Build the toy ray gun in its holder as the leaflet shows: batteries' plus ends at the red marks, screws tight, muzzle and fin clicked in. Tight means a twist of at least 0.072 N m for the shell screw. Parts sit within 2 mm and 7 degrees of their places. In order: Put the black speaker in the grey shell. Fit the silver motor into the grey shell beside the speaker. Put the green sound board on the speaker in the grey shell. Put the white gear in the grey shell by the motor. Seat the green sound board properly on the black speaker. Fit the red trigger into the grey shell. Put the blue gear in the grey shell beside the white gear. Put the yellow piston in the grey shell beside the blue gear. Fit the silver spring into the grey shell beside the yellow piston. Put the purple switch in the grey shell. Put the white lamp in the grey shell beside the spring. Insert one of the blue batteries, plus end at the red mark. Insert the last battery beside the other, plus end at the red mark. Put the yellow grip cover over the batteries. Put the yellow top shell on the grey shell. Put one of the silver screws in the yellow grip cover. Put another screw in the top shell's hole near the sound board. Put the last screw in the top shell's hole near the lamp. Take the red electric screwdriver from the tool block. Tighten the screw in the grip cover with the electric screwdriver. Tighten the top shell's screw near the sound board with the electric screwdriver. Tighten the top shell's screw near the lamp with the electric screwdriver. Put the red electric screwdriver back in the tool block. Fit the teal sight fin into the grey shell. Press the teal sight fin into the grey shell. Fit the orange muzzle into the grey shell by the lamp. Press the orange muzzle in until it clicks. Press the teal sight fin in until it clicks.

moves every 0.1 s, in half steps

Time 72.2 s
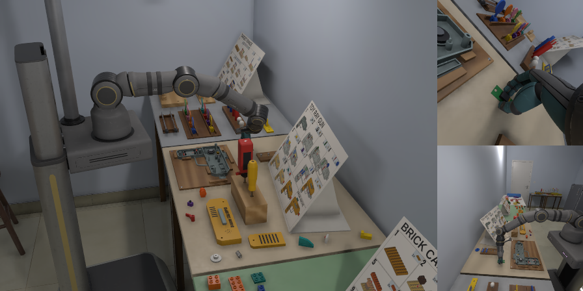C528 R527724670500600500478500598020t513522605i520555605m505555606e470638629

Rt500505500i500495500m500494500
Rt500504500i500495500m500494500
Rt500504500i500495500m500494500
Rt500505500i500495500m500494500
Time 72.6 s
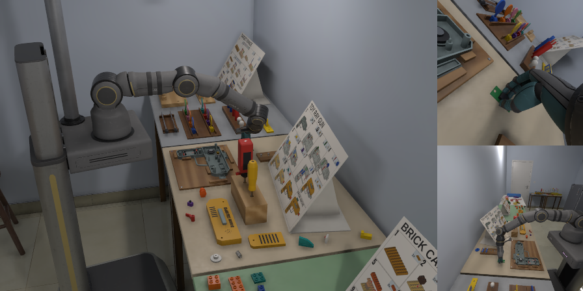C528 R527724670500600500478500598011t513526605i520550606m505549606e470638629

Rt500500499m500500499
Rt500505498i499498499m500498498
Rt501510497i499497498m500496497
R500496500t501514496i499496498m500494497
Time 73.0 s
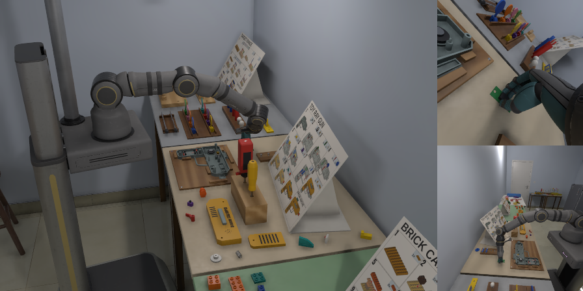C528 R527724670500600500478500598010t513526604i520549605m506549605e470638629

R500478500t501512497
R497458499m499494498
R484444494
R466438489
